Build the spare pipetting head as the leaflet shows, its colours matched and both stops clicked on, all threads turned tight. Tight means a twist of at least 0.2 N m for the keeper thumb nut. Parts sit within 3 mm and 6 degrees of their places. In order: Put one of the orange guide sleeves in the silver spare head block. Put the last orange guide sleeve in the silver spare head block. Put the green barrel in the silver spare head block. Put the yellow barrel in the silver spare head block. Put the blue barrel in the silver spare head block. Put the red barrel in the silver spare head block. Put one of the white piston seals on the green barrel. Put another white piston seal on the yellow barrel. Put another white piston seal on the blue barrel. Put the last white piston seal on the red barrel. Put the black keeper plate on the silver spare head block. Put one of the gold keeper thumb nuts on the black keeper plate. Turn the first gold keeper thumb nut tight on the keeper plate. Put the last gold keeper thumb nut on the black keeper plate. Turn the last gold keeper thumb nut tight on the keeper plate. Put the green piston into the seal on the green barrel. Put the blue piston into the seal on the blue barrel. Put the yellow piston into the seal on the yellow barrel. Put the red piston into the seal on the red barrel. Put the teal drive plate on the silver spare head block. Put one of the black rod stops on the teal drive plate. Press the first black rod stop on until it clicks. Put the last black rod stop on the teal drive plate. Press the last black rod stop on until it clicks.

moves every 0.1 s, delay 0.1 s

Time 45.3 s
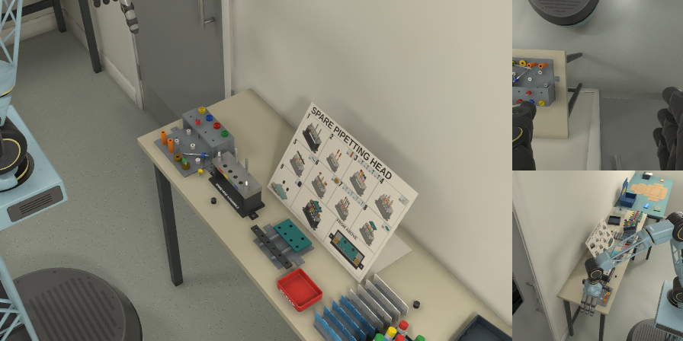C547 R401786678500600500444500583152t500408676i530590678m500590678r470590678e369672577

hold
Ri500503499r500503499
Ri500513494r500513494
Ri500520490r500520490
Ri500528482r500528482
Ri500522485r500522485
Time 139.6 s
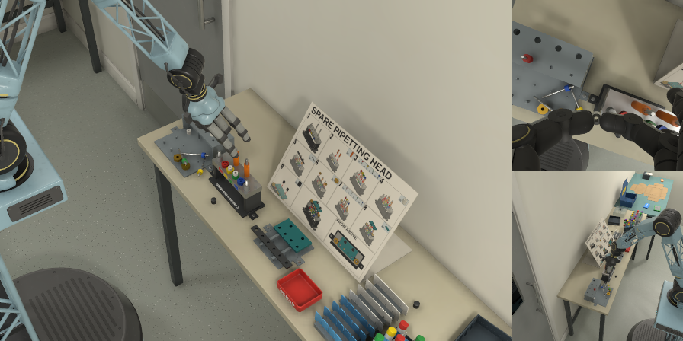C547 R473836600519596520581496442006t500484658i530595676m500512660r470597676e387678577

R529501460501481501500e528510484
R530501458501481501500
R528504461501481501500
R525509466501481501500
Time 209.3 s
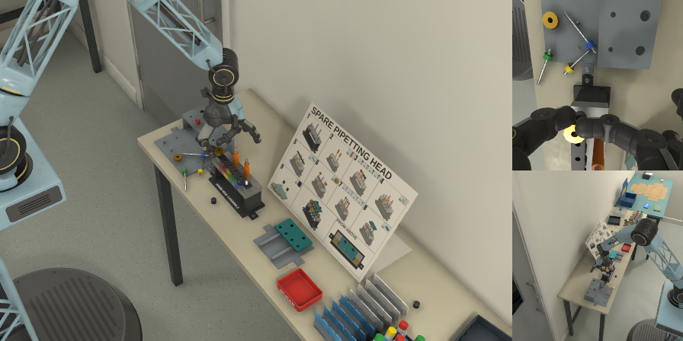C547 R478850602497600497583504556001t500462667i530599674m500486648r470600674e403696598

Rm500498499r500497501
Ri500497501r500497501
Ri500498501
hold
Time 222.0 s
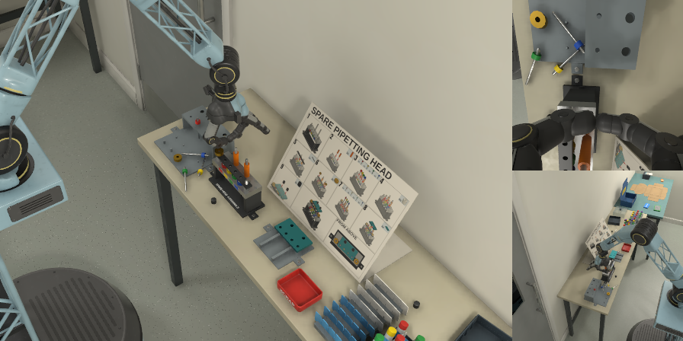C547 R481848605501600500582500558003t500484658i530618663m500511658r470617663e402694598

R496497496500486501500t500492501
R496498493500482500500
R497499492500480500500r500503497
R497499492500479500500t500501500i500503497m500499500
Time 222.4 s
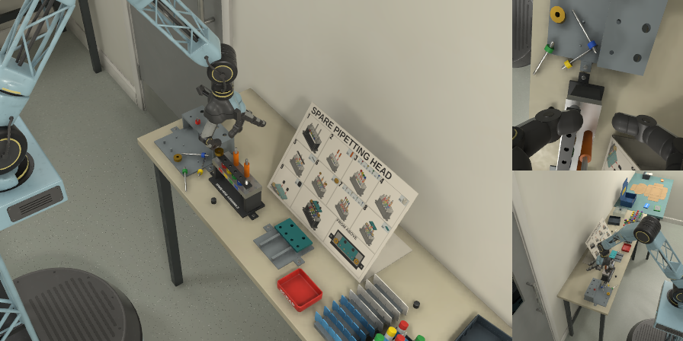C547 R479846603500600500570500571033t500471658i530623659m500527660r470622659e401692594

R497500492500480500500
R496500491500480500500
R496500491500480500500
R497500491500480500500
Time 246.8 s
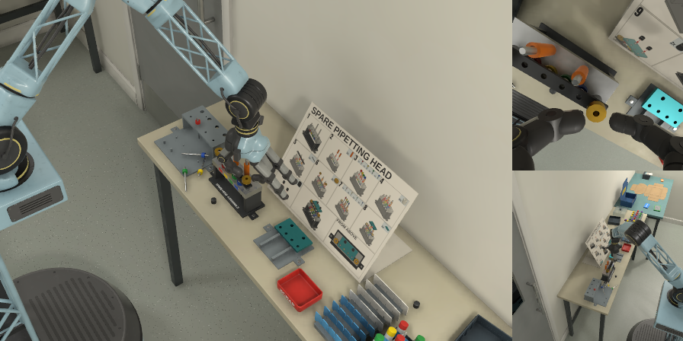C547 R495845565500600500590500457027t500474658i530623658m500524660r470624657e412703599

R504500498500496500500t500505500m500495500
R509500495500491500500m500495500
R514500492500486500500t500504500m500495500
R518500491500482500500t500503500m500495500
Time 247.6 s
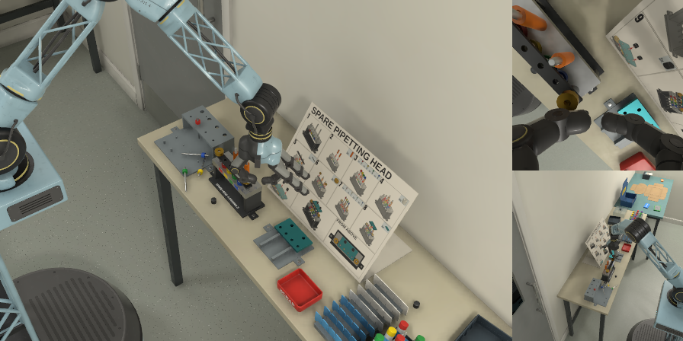C547 R505845560499600499600501490010t500481658i530623659m500514660r470625657e419705593

R508514496t500505500m500495500e512509495
R500516500t500505500m500495500
R490510507t500505500
R477502509t500505499
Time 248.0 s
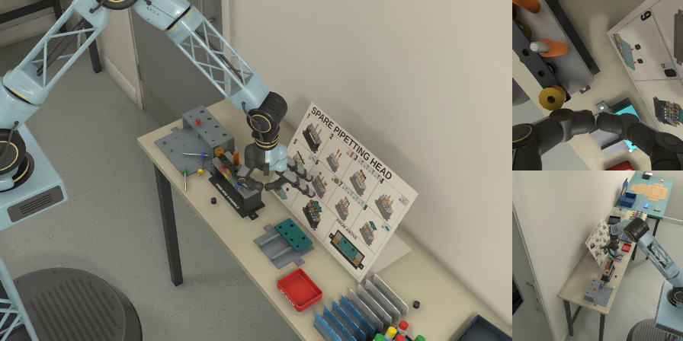C547 R507850559499600500600501500000t500485659i530623659m500508660r470625657e424708591

R463499508t500505500
R453500506t500501499i500501499m500496498r500499501
R450500505t500502498i500498501m500492496r500497503
R460500502499500500500t500508494i500496503m500482489r500494505
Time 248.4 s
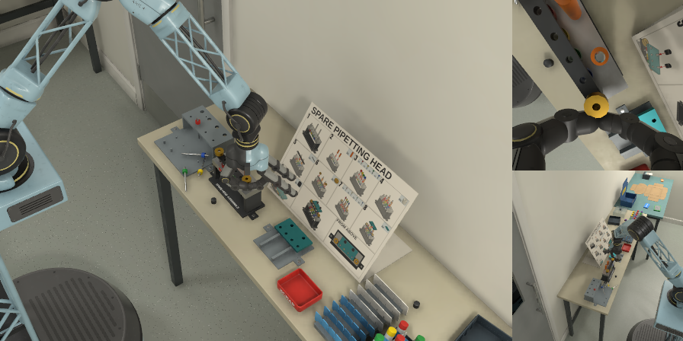C547 R493850560500600501600500500000t500489658i530623659m500510661r470624657e417702590

R480500495t500514490i500494505m500474481r500492507
R506501493t500515489i500495504m500473480r500492506
R533500494i500495503r500492506e519517504
R549500498t500514491i500496503m500475482r500492506
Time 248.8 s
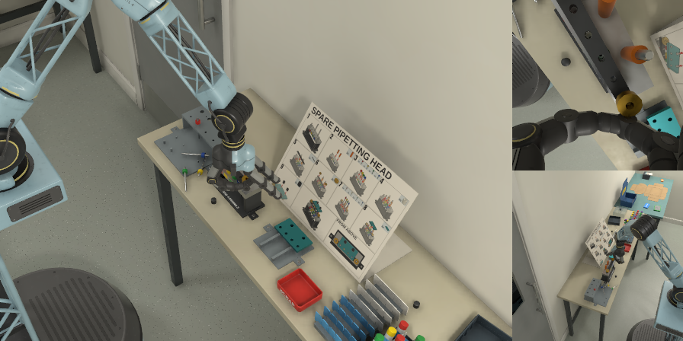C547 R489850559500600500600500500000t500490657i530613667m500506660r470616665e413698589

R554500503t500514491i500497502r500492505
R540500506r500492505
R513500507t500511493i500496502m500479486r500492505
R484500508t500507495i500492505m500485490r500492505
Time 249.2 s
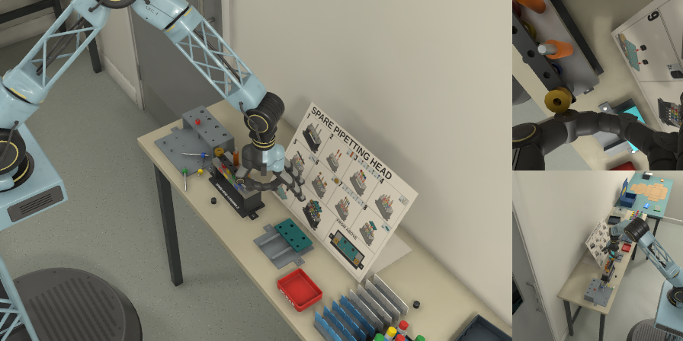C547 R507851559499600500600501501000t500490657i530608670m500506660r470606671e423708591

R463499507t500503497i500492505m500491493r500492505
R452500506t500499499i500492505m500497497r500491504
R449500505t500496500i500499500m500500499r500498501e471477503
R458500502i500508495r500505497
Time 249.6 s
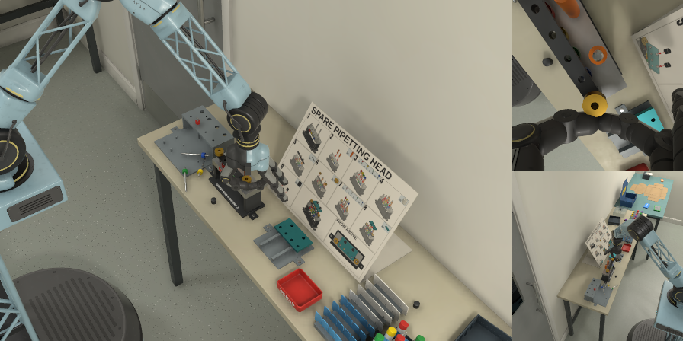C547 R493851560500600500600500501000t500489656i530600675m500508659r470596677e417702590

R479501495t500503497i500513491m500490494r500508495
R505501492t500511493i500514491m500479486r500507495
R531501494t500515491i500508494m500475482r500502498
R548500499i500504497m500478484r500496502
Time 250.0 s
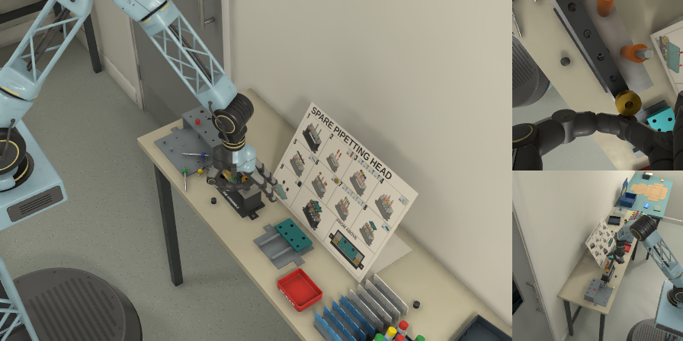C547 R489850559500600500600500500000t500488655i530607671m500506658r470603672e413698590

R554500503i500501499m500478485r500493503
R540500506t500514493i500502499m500477485r500493503
R512500508t500510495i500499501m500481488r500491504
R484500508t500506497i500496502m500487492r500491504e489492506
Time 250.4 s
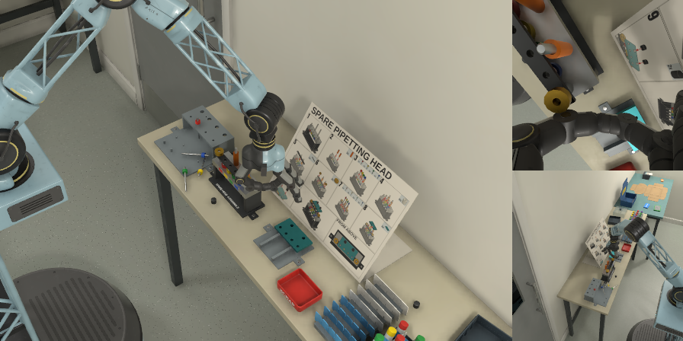C547 R507851559499600500600501501000t500490655i530605672m500506658r470597675e423708590

R463499507t500502498i500494504m500492495r500491504e478482505
R452500507t500498500i500494503m500498498r500491503
R448500505t500496501i500499500m500501500r500498501
R458500502t500496501i500506496m500501500r500510496
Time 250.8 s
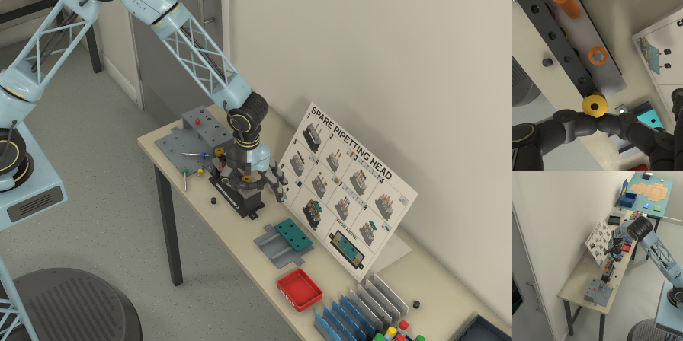C547 R494851560500600500600500501000t500488656i530599675m500508659r470586679e417703591

R479500495t500503498i500508495m500491495r500518492
R505501492t500511494i500505497m500479487
R531501494t500515491i500500499m500475482r500506497
R547501498t500514492i500497501m500478485r500498501
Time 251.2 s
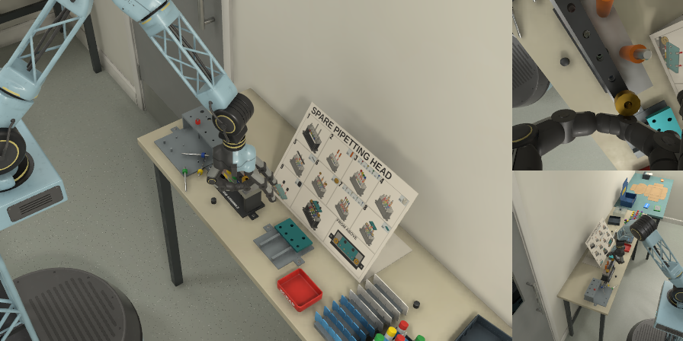C547 R489851559500600500600500500000t500488655i530605671m500506658r470602673e413698589

R553501503t500514492i500495502r500495503e527528506
R540500506i500493504m500478485r500494503
R513500509t500511494i500491504m500482488r500491504
R493499508t500507496i500491504m500488492r500491504
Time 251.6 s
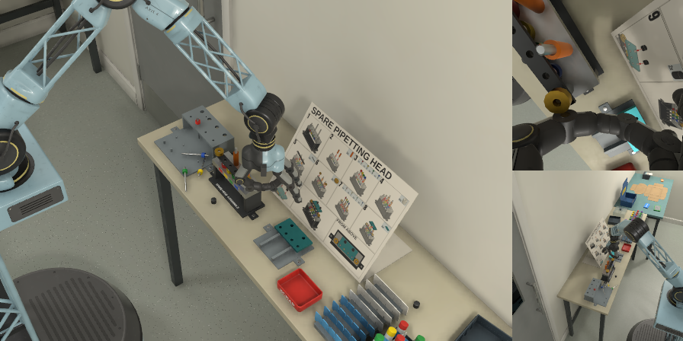C547 R507851559499600500600501501000t500489655i530599674m500505658r470597675e423708591

R488499506t500503498i500491504m500493496r500491504
Rt500498500i500491503m500499499r500491503
Rt500496501i500496502m500502501r500498501
R498501505i500507497r500510496
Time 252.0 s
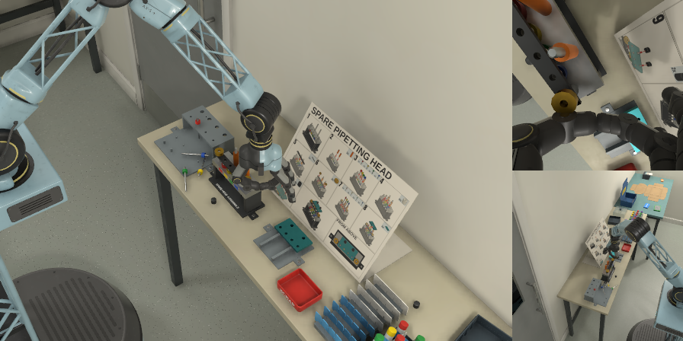C547 R504851560499600500600501501000t500488656i530588679m500507658r470586680e422707591

R496501506i500515494r500517493
R481501506i500516492r500517492
R463501506t500503498i500514493m500492495r500514493
R450500506t500509494i500507496m500483488r500506496
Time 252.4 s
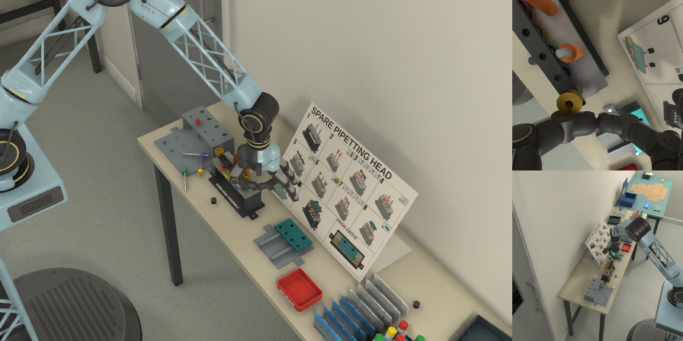C547 R501851560499600500600501501000t500487656i530602673m500508659r470603673e421706591

R450500505t500512492i500499501m500478483r500499500
R468500498i500495503m500479485r500496502e484486501
R490500493t500511494i500494503m500478486r500492504e497497501
R519501494i500495503m500479486r500492504
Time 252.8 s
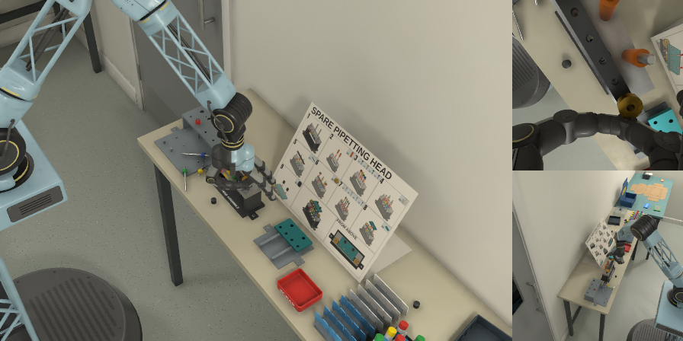C547 R486851560500600501600500500000t500490654i530604672m500506657r470604672e412698590

R541501495t500512494i500495502m500478486
R552500500t500513493i500495502m500478485r500496502
R550500504m500477485r500497501
R526500507t500512494i500494502m500479486r500495502
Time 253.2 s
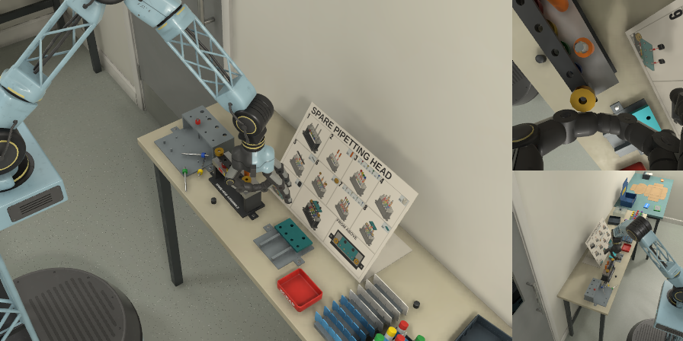C547 R502851559499600500600501501000t500490655i530597675m500506658r470597675e420704590

R499500508t500508496i500491504m500484490r500491504
R471499508t500504498i500491504m500490494r500491503
R456499507t500499499i500491503m500496497r500491503e475479504
R450500506t500495501i500492503m500501500r500492503
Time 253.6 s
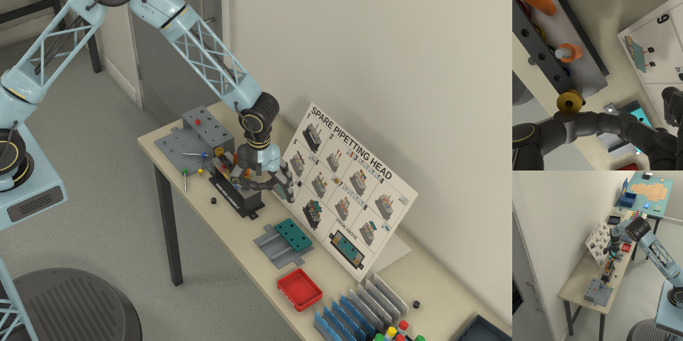C547 R501851560499600500600501501000t500490655i530589679m500507659r470588679e421706591

R451501504i500506498m500502500r500507498
R469500497t500499500i500516493m500496498r500517493
R491500493t500508496i500519491m500484490r500520491
R520500493t500515492i500512494m500475483r500512494
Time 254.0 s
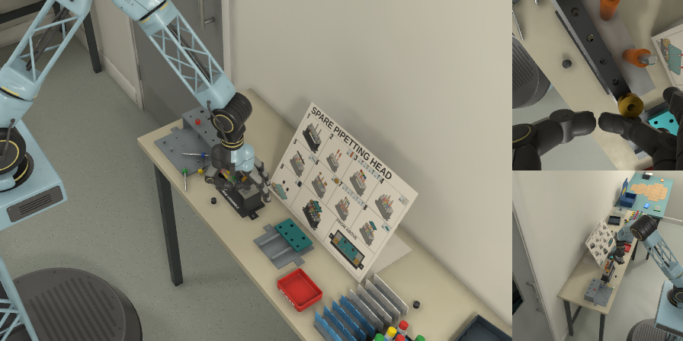C547 R486851560500600500600500500000t500486656i530594676m500509659r470595676e413698590

R540501495t500515491i500502499m500477484r500502499
R551501500t500514492i500496502m500478485r500496502
R550500505i500494503r500494503e525527506
R527499508t500512493i500493504m500480487r500492504
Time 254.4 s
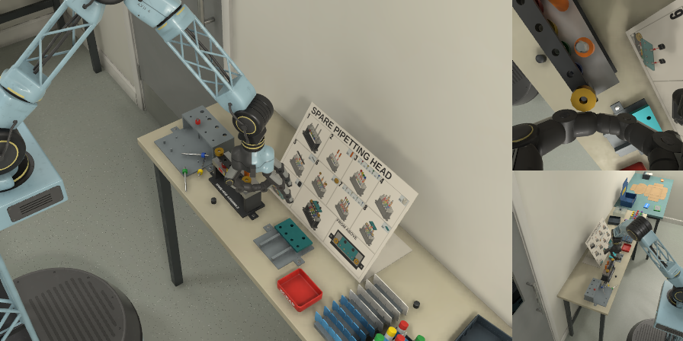C547 R502851559499600500600501500000t500489655i530599674m500505657r470600674e420704590

R499500509t500508495i500491504m500485491r500491504
R471499507t500504497i500491504m500491494r500491504
R455500507t500500499i500491504m500496498r500491503
R449500506t500496501i500491503m500502501r500491503
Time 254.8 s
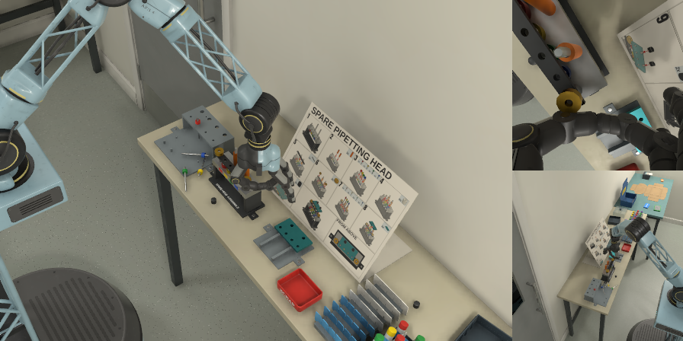C547 R501851560499600500600501501000t500489655i530590678m500506658r470590678e421706591

R451501504t500496501i500504498m500503501r500504498
R469500498t500499500i500515493m500497499r500515494
R491500493t500508496i500519491m500484491r500519492
R519501493t500515492i500512495m500474483r500512495e512510502
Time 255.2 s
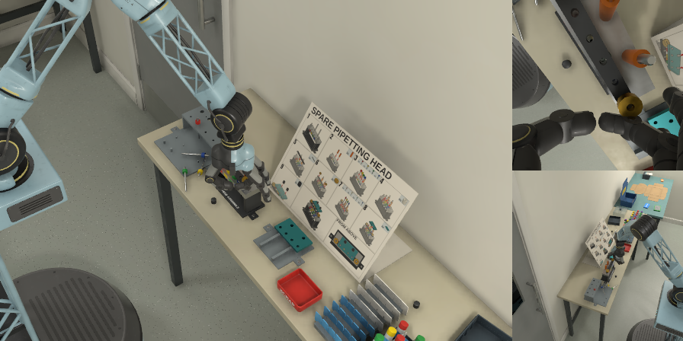C547 R486851560500600500600500500000t500486656i530595676m500509659r470595676e412698590

R540501495t500515492i500502499m500477484r500501499e522521505
R552501501i500496502r500495502
R550500504t500514492i500494503
R527500507t500512493i500492504m500480487r500493503
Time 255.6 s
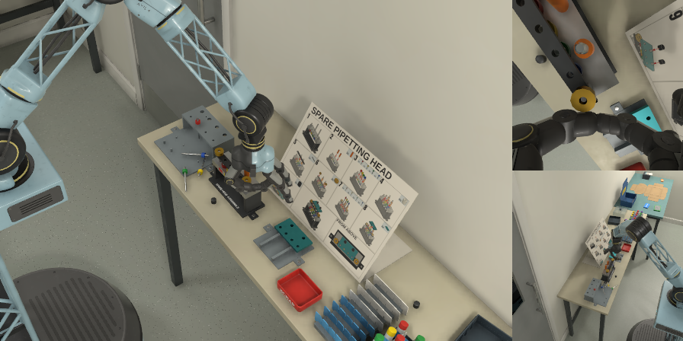C547 R502851559499600500600501501000t500489655i530600674m500505657r470599674e420705591

R498500508t500508495i500491504m500485491r500491504
R471499507t500504498i500491504m500491495r500491504
R456499506t500500499i500491503m500496498r500491503
R450501505t500496501i500491503m500502501r500491503
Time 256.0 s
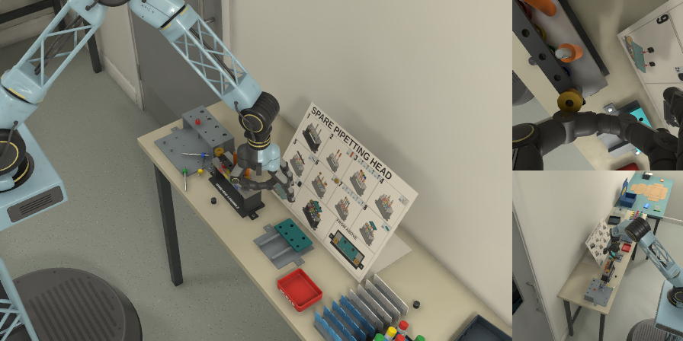C547 R501850560499600500600501501000t500489655i530590678m500506658r470590678e421706591

R451501505t500496501i500504498m500503501r500505498e473479503
R466501503t500499500i500515494m500497499r500515494
R483501504t500508496i500519492m500484491r500519492
Rt500514492i500512495m500473483r500511495
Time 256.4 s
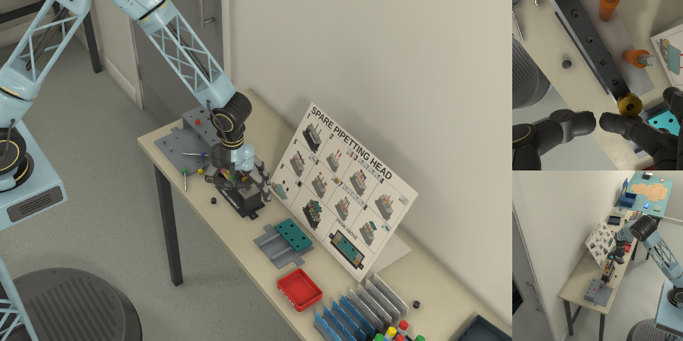C547 R486850560500600500600500499001t500486656i530595676m500510659r470595676e412698591

Rt500515492i500501499m500477484r500501499
Ri500496502r500496502
Ri500495502m500479486r500495503
R499500503t500513493m500480487r500497502
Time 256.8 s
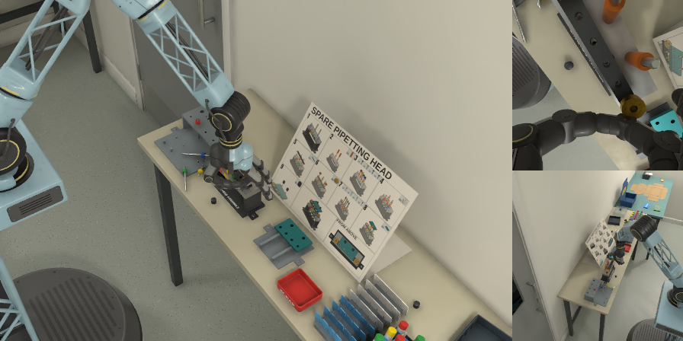C547 R485850561500600500600500499000t500489655i530599674m500505657r470599674e411698591

R500495500t500504497i500506497m500492493r500506497
R502489497t500489501i500520488m500511500r500517490
R504488497500496500500t500479502i500521487m500524503
R504491498500492500500t500480503i500516489m500524504r500516489
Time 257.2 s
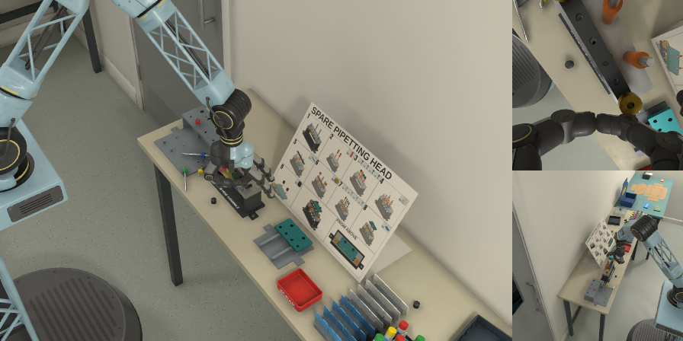C547 R486848560500600500600500500001t500485655i530609669m500509657r470608670e411697591

R505496500500486500500i500512491m500517503r500514489
R505498502500483500500t500494501m500506501
R505499503500480500500t500499500
R505499504500480500500m500499500
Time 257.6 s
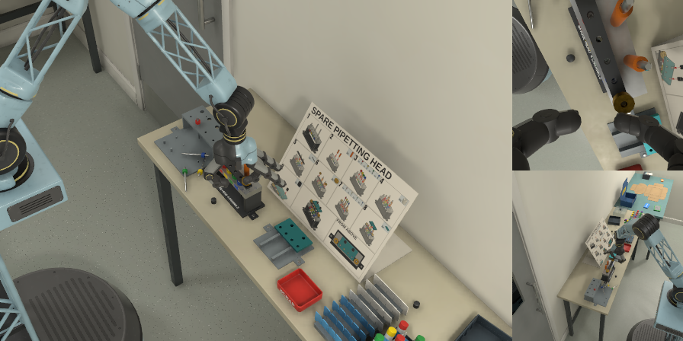C547 R488846560500600500598500520038t500468657i530624658m500529660r470623658e411695588

R505500504500479500500
R506500505500480500500t500501501m500499500
R506500504500480500500m500499500
R506500505500479500500t500501501m500499500
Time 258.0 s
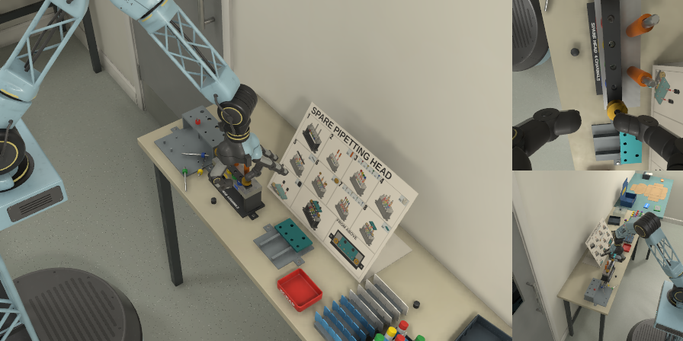C547 R490846562500600500588500547036t500469658i530625657m500528660r470624657e412695584

R505500504500479500500t500501500e503500496
R506500504500480499500t500502500m500499500
R506500505500480499500m500499500
R506500505500480500500
